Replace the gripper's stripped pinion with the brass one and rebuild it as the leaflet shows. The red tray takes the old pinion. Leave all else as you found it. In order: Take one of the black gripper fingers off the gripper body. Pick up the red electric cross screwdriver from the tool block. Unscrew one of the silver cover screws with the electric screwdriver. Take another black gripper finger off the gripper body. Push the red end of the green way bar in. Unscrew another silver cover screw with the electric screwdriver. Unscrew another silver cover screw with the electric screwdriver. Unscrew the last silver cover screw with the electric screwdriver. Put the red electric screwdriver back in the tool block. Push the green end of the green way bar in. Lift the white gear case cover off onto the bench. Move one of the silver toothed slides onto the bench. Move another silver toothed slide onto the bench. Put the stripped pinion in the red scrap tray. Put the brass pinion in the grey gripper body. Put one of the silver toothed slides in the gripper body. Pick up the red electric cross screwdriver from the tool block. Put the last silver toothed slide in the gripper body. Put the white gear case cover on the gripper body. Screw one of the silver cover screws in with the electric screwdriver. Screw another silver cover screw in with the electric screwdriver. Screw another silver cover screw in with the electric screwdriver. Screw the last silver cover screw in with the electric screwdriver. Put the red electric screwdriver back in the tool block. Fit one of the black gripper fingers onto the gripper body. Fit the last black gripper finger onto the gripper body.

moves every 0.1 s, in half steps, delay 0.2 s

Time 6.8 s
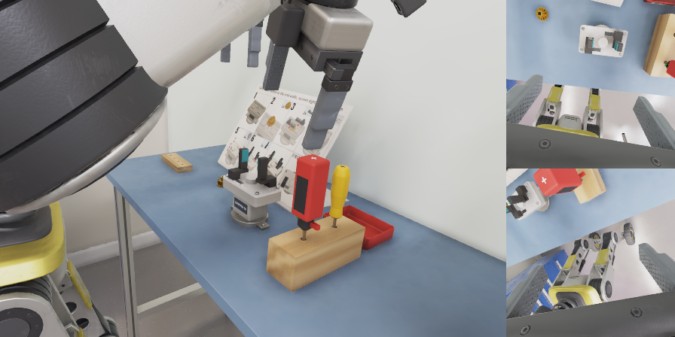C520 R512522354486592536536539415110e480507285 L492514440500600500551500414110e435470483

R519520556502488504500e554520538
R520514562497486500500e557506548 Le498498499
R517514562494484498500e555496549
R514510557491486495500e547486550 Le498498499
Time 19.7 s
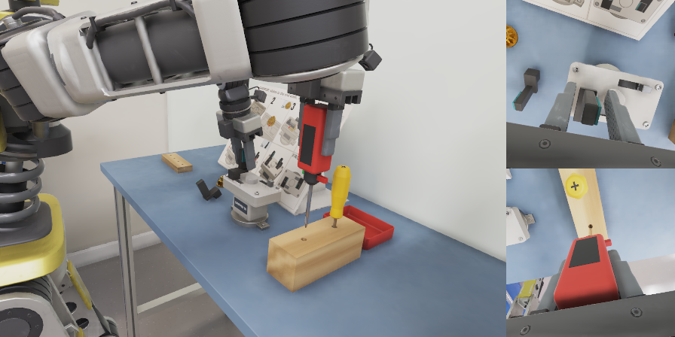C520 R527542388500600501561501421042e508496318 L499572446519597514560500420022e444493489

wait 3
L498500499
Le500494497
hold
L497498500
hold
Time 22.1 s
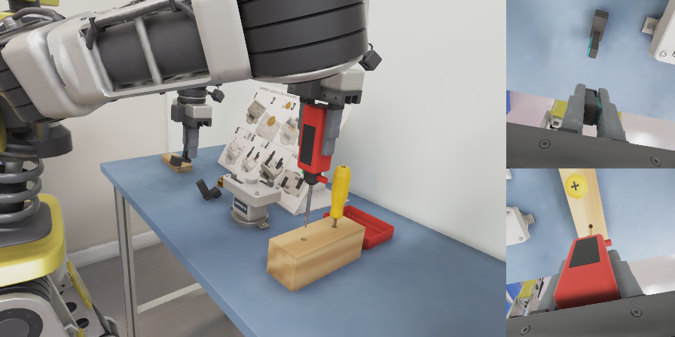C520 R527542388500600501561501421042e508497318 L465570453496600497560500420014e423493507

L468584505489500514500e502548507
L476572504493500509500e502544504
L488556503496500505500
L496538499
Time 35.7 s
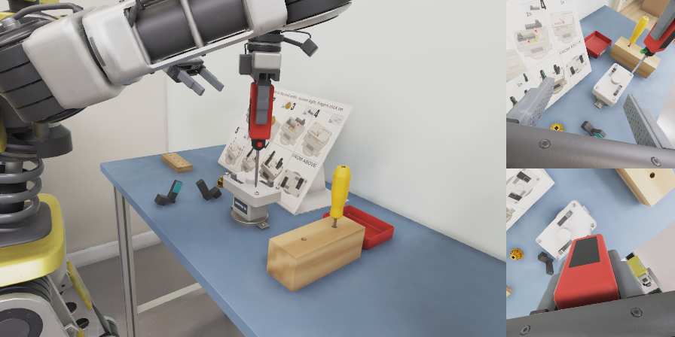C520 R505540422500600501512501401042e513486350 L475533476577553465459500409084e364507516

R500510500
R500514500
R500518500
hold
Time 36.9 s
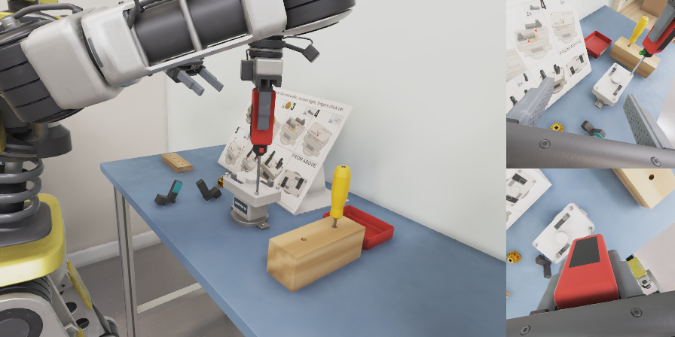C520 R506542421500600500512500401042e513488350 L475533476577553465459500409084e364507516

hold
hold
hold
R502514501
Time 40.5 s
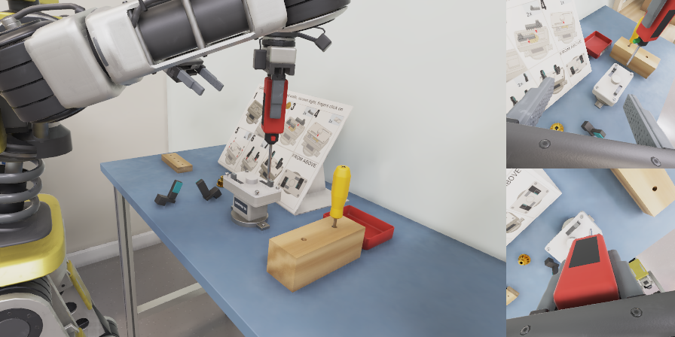C520 R513537427499600500512500401042e513487355 L475533476577553465459500409084e364507516

R503514502
R500510500e500498500
R500510500e500498500
R500514500e500502500
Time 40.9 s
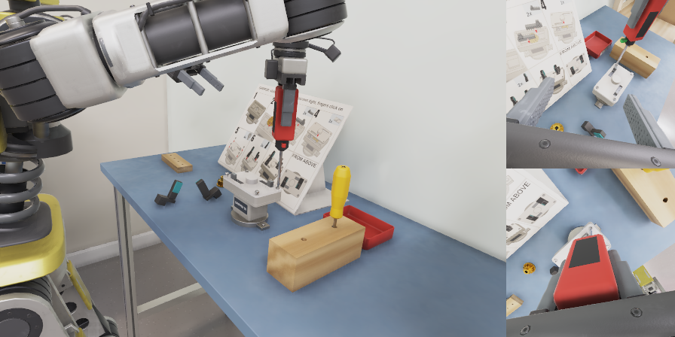C520 R517542430500600500512500401042e513490358 L475533476577553465459500409084e364507516

R500518500
hold
hold
hold
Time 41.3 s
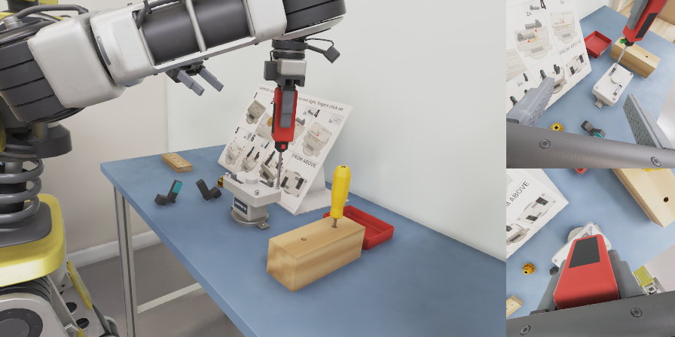C520 R517542430500600500512500401042e513489358 L475533476577553465459500409084e364507516

hold
R502516501
hold
hold
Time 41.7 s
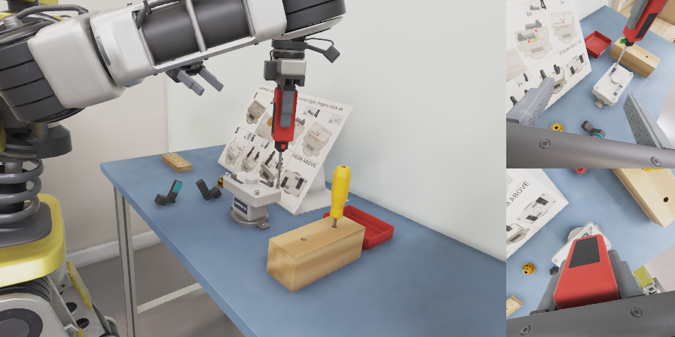C520 R517542430500600500512500401042e513489358 L475533476577553465459500409084e364507516

hold
R501516498
hold
hold
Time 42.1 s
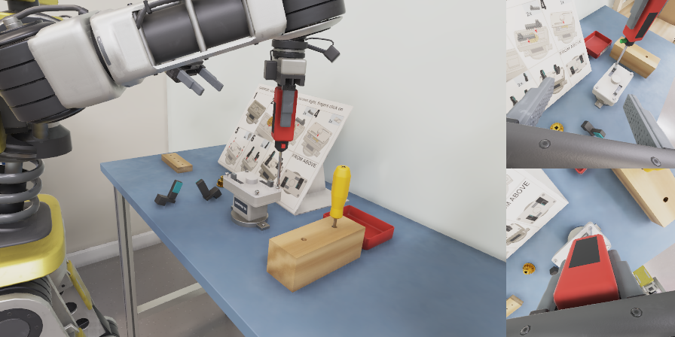C520 R517542430500600500512500401042e513489358 L475533476577553465459500409084e364507516

R502516501
hold
hold
hold
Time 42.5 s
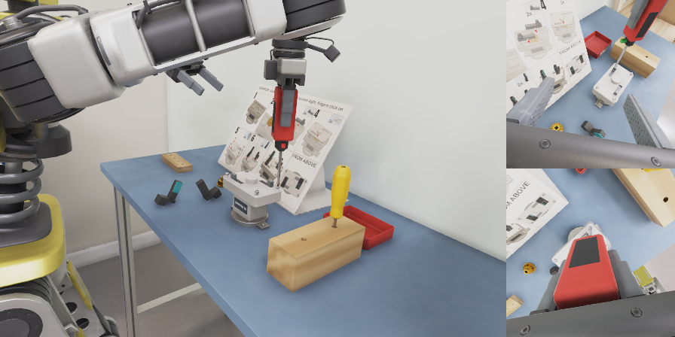C520 R517541430500600500512500401042e513489358 L475533476577553465459500409084e364507516

hold
hold
R500516500
hold
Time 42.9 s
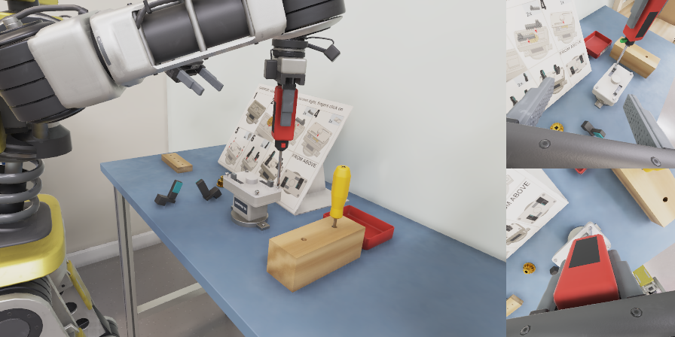C520 R517541430500600500512500401042e513489358 L475533476577553465459500409084e364507516

hold
hold
hold
R503516500
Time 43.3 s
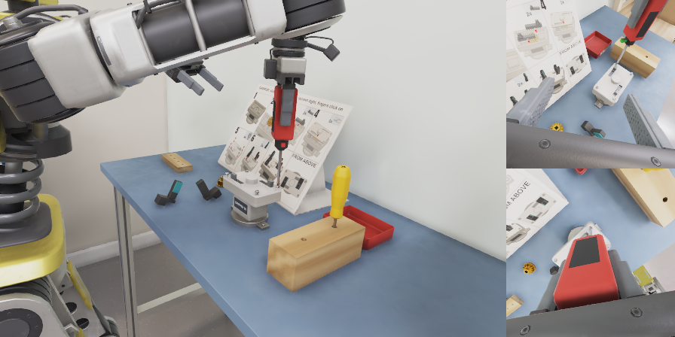C520 R517541430500600500512500401042e513489358 L475533476577553465459500409084e364507516

hold
hold
hold
hold
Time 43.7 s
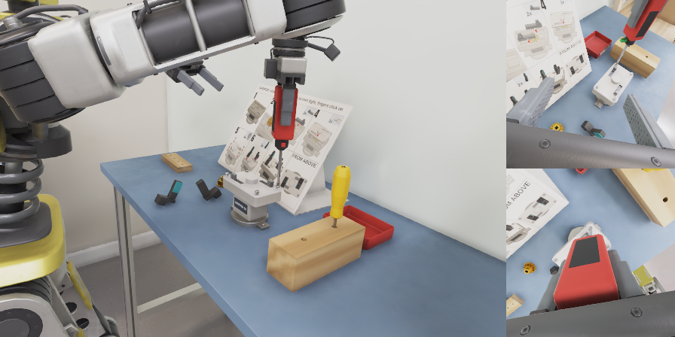C520 R517541430500600500512500401042e513489358 L475533476577553465459500409084e364507516

hold
hold
R500506500
R500496503
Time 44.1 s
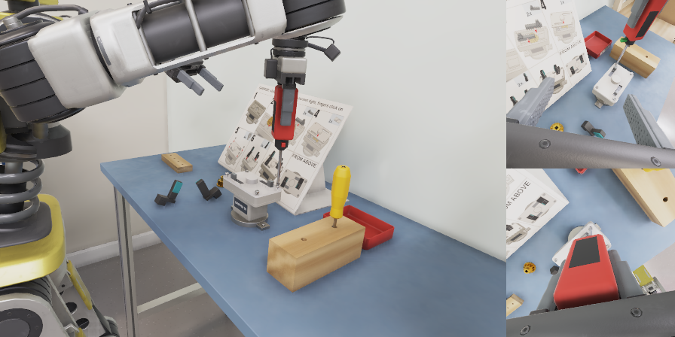C520 R517541430500600500512500401042e513489358 L475533476577553465459500409084e364507516

R493482512
R481468523
R461474548
R447492573
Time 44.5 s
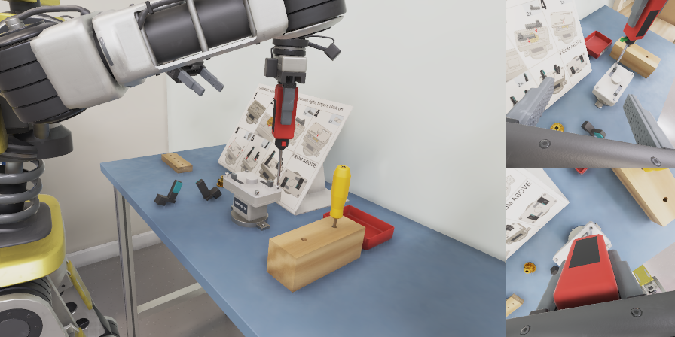C520 R517540431500600500512500401042e512488359 L476533476577553465459500409084e364507516

R437500585
R440502582
R455514559
R473524534
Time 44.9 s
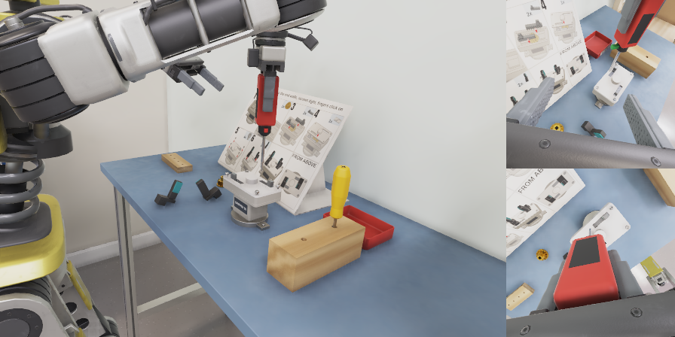C520 R506537445500600500512500401042e508486373 L475533476577553465459500409084e364507516

R489522514
R498514503e499500504
R500512500e500498500
R500510500
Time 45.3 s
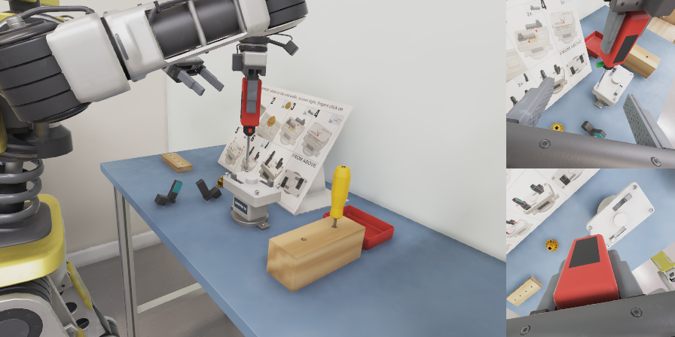C520 R499541454500600500512500401042e505488382 L475533476577553465459500409084e364507516

R500512500
R500518500
hold
R502518501
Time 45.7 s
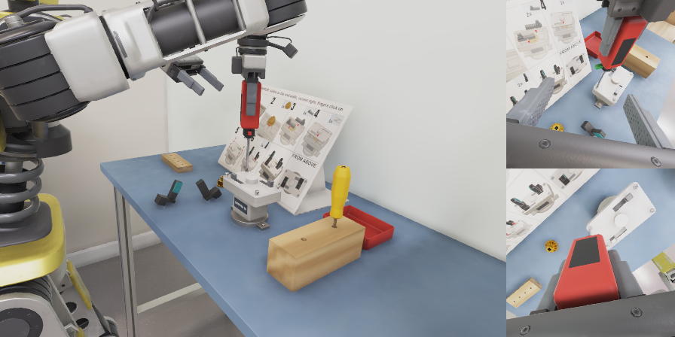C520 R499542454500600500512500401042e505488382 L475533476577553465459500409084e364507516

hold
hold
hold
R502518501
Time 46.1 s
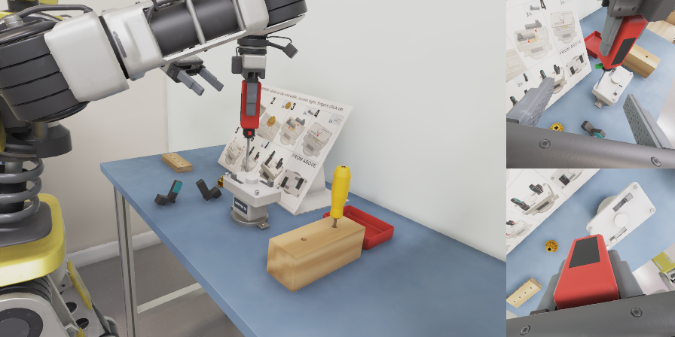C520 R499542454500600500512500401042e505488382 L475533476577553465459500409084e364507516

R502516501
hold
hold
hold
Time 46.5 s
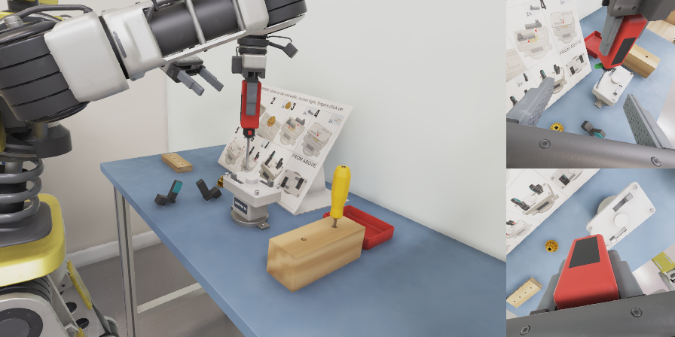C520 R499542454500600500512500401042e505488382 L475533476577553465459500409084e364507516

R502516501
hold
hold
R500516500
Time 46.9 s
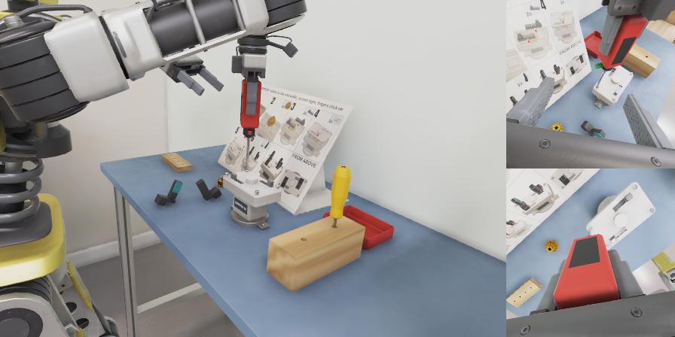C520 R499541454500600500512500401042e505488382 L475533476577553465459500409084e364507516

hold
R502516501
R502516501
hold
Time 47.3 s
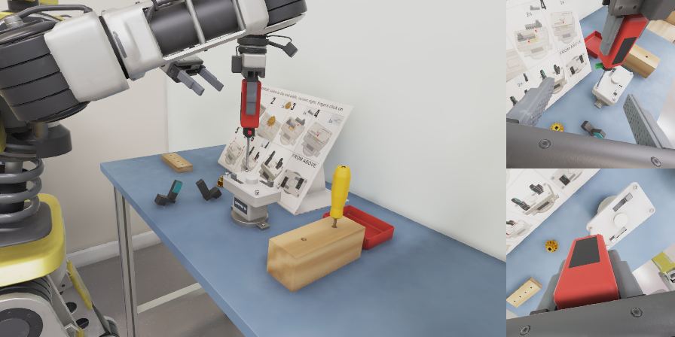C520 R499541454500600500512500401042e505487382 L475533476577553465459500409084e364507516

hold
hold
hold
hold
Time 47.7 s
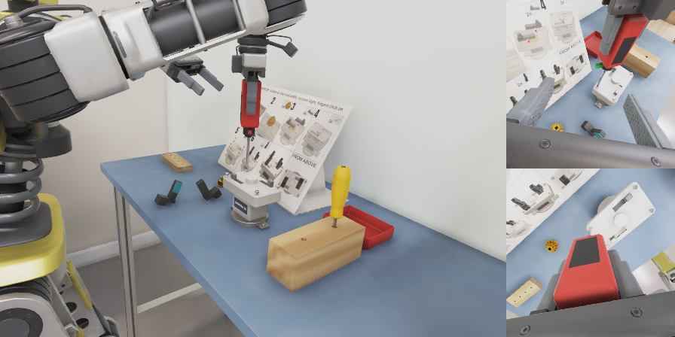C520 R499541454500600500512500401042e505487382 L475533476577553465459500409084e364507516

R502514501
hold
hold
hold
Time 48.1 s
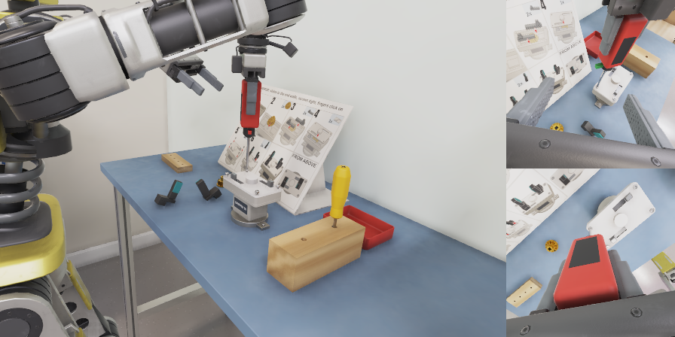C520 R499541454500600500512500401042e505488382 L475533476577553465459500409084e364507516

hold
hold
hold
hold
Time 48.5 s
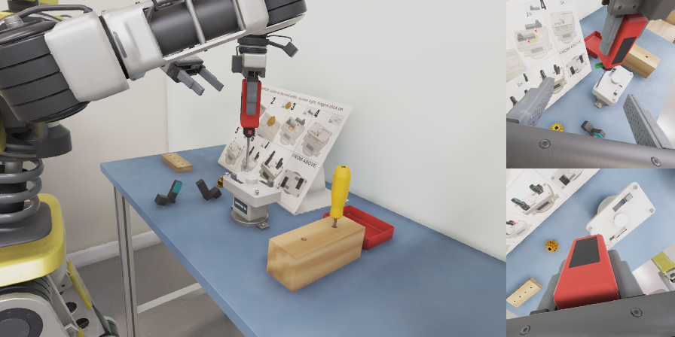C520 R499541454500600500512500401042e505487382 L475533476577553465459500409084e364507516

hold
hold
hold
hold
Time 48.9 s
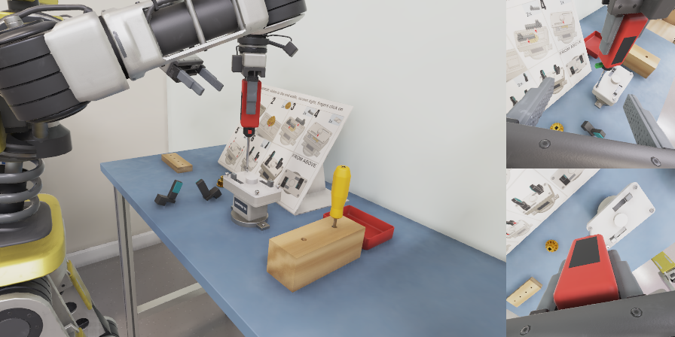C520 R499541454500600500512500401042e505487382 L475533476577553465459500409084e364507516

hold
hold
hold
hold
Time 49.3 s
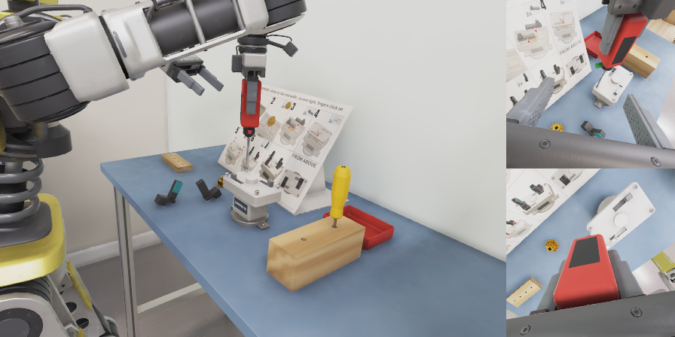C520 R499541454500600500512500401042e505487382 L475533476577553465459500409084e364507516

R500506500
R500496500
R503480500
R501466498
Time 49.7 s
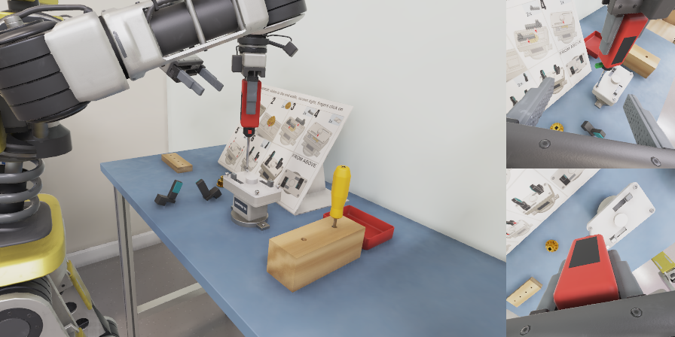C520 R499541454500600500512500401042e505487382 L475533476577553465459500409084e364507516

R498474499
R500490500
hold
hold
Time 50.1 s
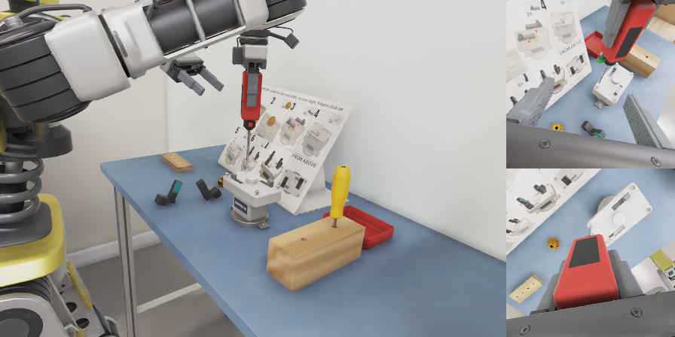C520 R499537454500600500512500401042e504486382 L475533476577553465459500409084e364507516

R492496514500516500500
R485494529500530500500
R483494535500536500500
R483494535500538500500
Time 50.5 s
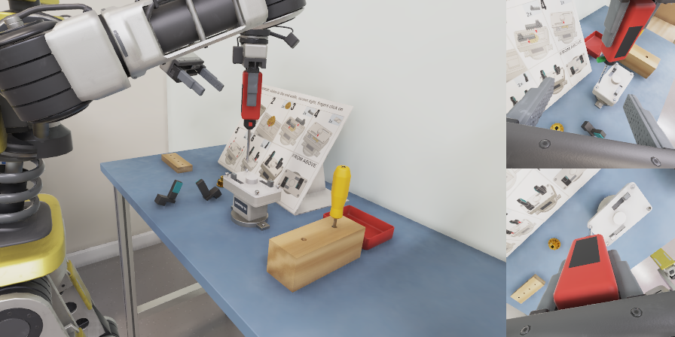C520 R500537454500600500511500401042e504485383 L475533476577553465459500409084e364507516

R483494535500538500500
R483494535500536500500
R482494532501536498500
R485494529501532498500
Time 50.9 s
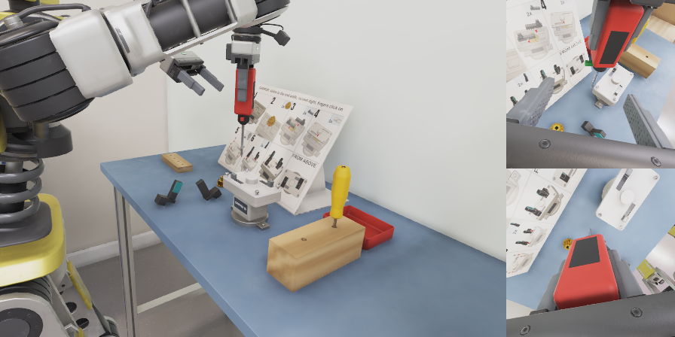C520 R495535462499600500480500402042e499485391 L475533476577553465459500409084e364507516

R491494518500520500500
hold
hold
hold
